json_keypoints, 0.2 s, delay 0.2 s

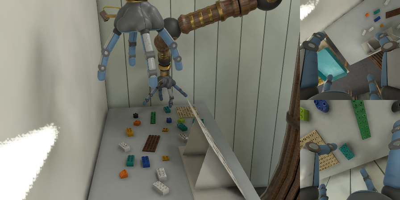R 396 -753 61, 0 0 -100, 9 -100 0, 113, tips 0 -67 179, 146 0 157, 0 66 179, -146 0 158. L 773 151 551, 0 0 -100, 0 -100 0, 195, tips 0 110 179, 110 0 179, 0 -110 179, -110 0 179. Camera 964 912 769, -25 -90 -37, -96 28 -5
{"right": {"points": [396.5, -753.2, 180.9, 390.3, -686.5, 61.1, 402.6, -819.0, 60.6], "thumb": [0.0, -66.5, 178.7], "index": [146.1, 0.0, 157.4], "middle": [0.0, 66.2, 178.6], "ring": [-145.5, 0.0, 158.0]}, "left": {"points": [773.5, 150.9, 671.0, 773.2, 43.3, 550.8, 773.1, 258.7, 551.1], "thumb": [0.0, 109.7, 178.8], "index": [109.8, 0.0, 178.8], "middle": [0.0, -109.7, 178.9], "ring": [-109.8, 0.0, 178.8]}}

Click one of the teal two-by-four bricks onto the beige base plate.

{"right": {"points": [396.0, -752.6, 171.6, 389.7, -685.6, 51.9, 402.2, -818.7, 51.4], "thumb": [0.0, -67.1, 178.7], "index": [145.6, 0.0, 157.4], "middle": [0.0, 66.5, 178.7], "ring": [-146.1, 0.0, 157.9]}, "left": {"points": [773.4, 151.2, 671.0, 773.1, 43.5, 551.1, 773.1, 258.9, 551.0]}}
